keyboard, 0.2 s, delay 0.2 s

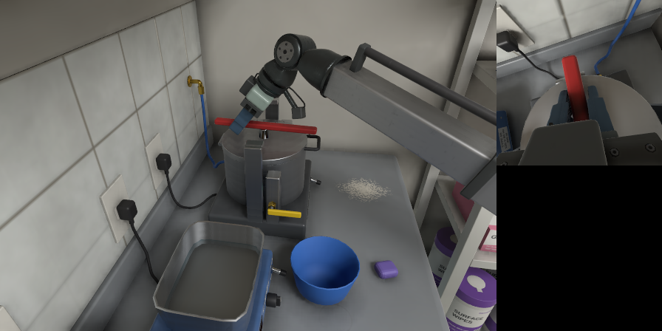R -35 354 721, -56 80 21, 34 -1 94, 25. Camera 1467, -2 55 84, 100 4 0

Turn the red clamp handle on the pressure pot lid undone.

> f1 s2 q3 z11
